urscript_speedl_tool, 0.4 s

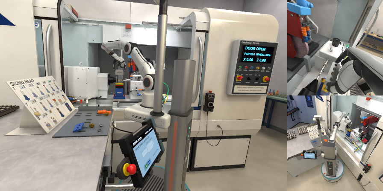R -274 38 1615, -5 95 32, 99 0 14, 56, tips 22 13 177, 22 118 178, 9 64 89, -14 61 80, -31 60 72. Base. Camera 1273, 1 20 98, 100 -4 0

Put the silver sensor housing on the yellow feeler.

speedl(in_tool([-0.010, -0.002, 0.040, 0.00, 0.00, 0.00]), a=5)
rq_move(178)
set_thumb([0.000, 0.000, 0.000])
set_index([0.000, 0.000, 0.000])
set_middle([0.000, 0.000, 0.000])
set_ring([0.000, 0.000, 0.000])
set_little([0.000, 0.000, 0.000])
set_base([0.000, 0.000, 0.000])
